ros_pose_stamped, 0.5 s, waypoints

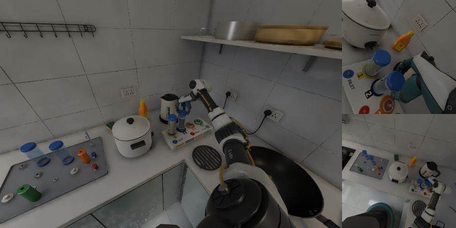R 479 -608 1006, 0 -1 -100, 95 31 -1, 49, tips 13 15 124, 24 80 126, 6 79 125, -10 41 58, -21 40 52. Base. Head -45 34. Camera 72 -70 1465, 57 -59 -58, -71 -71 2
pose: {position: {x: 0.4792, y: -0.6081, z: 1.0062}, orientation: {x: 0.588, y: 0.809, z: -0.005, w: 0.002}}
gripper: {position: 0.0494}
thumb: {thumb_x: 0.0132, thumb_y: 0.0150, thumb_z: 0.1243}
index: {index_x: 0.0244, index_y: 0.0799, index_z: 0.1255}
middle: {middle_x: 0.0063, middle_y: 0.0791, middle_z: 0.1251}
ring: {ring_x: -0.0096, ring_y: 0.0407, ring_z: 0.0579}
little: {little_x: -0.0214, little_y: 0.0405, little_z: 0.0524}
base: {forward: 0.0000, left: 0.0000, turn_left: 0.000}
head: {pan: -0.787, tilt: 0.591}

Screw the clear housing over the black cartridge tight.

pose: {position: {x: 0.4786, y: -0.6053, z: 1.0052}, orientation: {x: 0.858, y: 0.513, z: -0.002, w: 0.001}}
gripper: {position: 0.0344}
thumb: {thumb_x: 0.0172, thumb_y: 0.0360, thumb_z: 0.1213}
index: {index_x: 0.0229, index_y: 0.0684, index_z: 0.1243}
middle: {middle_x: 0.0062, middle_y: 0.0689, middle_z: 0.1230}
ring: {ring_x: -0.0106, ring_y: 0.0435, ring_z: 0.0555}
little: {little_x: -0.0214, little_y: 0.0415, little_z: 0.0514}
base: {forward: 0.0001, left: 0.0002, turn_left: 0.000}
head: {pan: -0.786, tilt: 0.592}
